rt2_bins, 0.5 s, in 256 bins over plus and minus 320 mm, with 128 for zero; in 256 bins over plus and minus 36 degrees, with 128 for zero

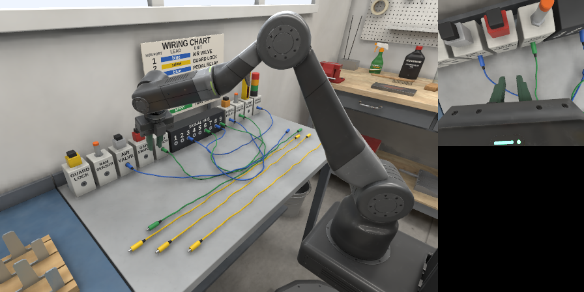R 677 243 122, 26 -4 -96, -15 -99 0, 21. Base. Camera 16 627 556, 59 -63 -51, -72 -69 1

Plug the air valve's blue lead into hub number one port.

0 114 76 128 128 129 79 205 128 128 128
